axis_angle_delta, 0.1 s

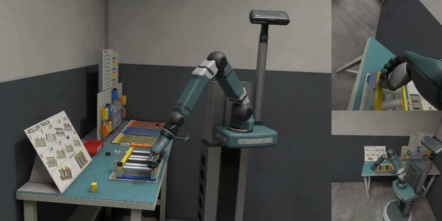R 250 -535 81, -20 -16 -97, 62 -78 1, 23, tips 15 25 124, 24 62 126, 6 64 126. Base. Camera 1681 -941 628, -94 30 -19, 29 96 4

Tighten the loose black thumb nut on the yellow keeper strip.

position: -0.1 0.0 0.1; rotation: 0.22 -0.55 -0.80 7.3; gripper: 0.5; thumb: 0.1 1.7 -0.4; index: -0.1 -0.7 -0.2; middle: -0.1 -0.6 -0.3
base: 0.0 0.0 0.0
